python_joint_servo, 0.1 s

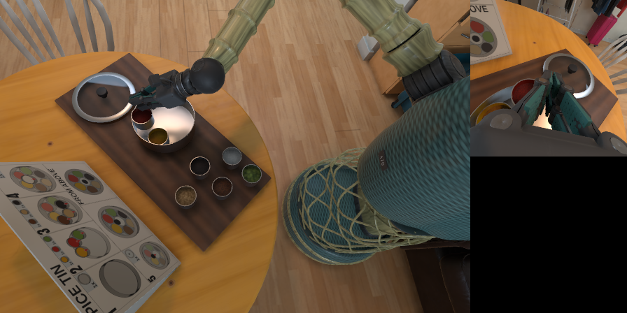R joints 113 39 64 105 46 56 85, 922 -136 887, 83 1 -56, 1 -100 0, 2. Torso joints 430. Base. Camera 716 298 1551, -9 -38 -92, -99 -1 10
arm.servo_j([1.975, 0.683, 1.117, 1.833, 0.807, 0.983, 1.487])
arm.gripper.move(0.002)
torso.move(0.430)
base.move(0.000, 0.000, 0.000)

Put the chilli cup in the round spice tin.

arm.servo_j([1.935, 0.685, 1.117, 1.838, 0.756, 0.982, 1.516])
arm.gripper.move(0.000)
